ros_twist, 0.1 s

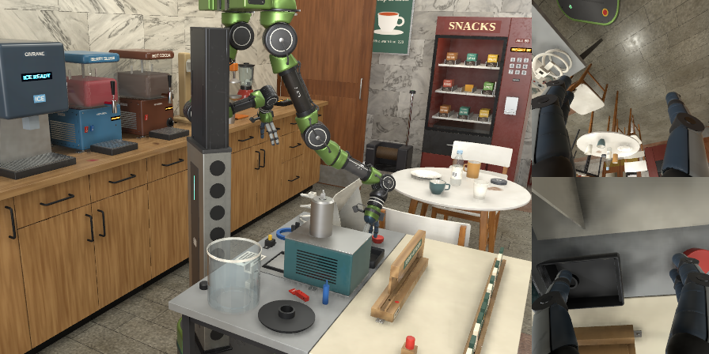R 422 -382 811, -7 9 -99, 79 61 0, 126, tips 0 -78 143, 12 77 145, -12 77 145. L 269 285 1092, 18 1 -98, -4 100 0, 126, tips 0 75 145, 12 -74 147, -12 -74 147. Base. Camera -689 -1939 1623, 38 88 -29, 92 -39 3

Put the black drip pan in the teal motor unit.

right_twist: {linear: {x: -0.109, y: -0.114, z: 0.021}, angular: {x: 0.00, y: 0.00, z: 0.00}}
right_gripper: {position: 0.126}
right_thumb: {thumb_x: 0.000, thumb_y: 0.000, thumb_z: 0.000}
right_index: {index_x: 0.000, index_y: 0.000, index_z: 0.000}
right_middle: {middle_x: 0.000, middle_y: 0.000, middle_z: 0.000}
left_twist: {linear: {x: 0.000, y: 0.000, z: 0.000}, angular: {x: 0.00, y: 0.00, z: 0.00}}
left_gripper: {position: 0.126}
left_thumb: {thumb_x: 0.000, thumb_y: 0.000, thumb_z: 0.000}
left_index: {index_x: 0.000, index_y: 0.000, index_z: 0.000}
left_middle: {middle_x: 0.000, middle_y: 0.000, middle_z: 0.000}
cmd_vel: {linear: {x: 0.000, y: 0.000}, angular: {z: 0.00}}
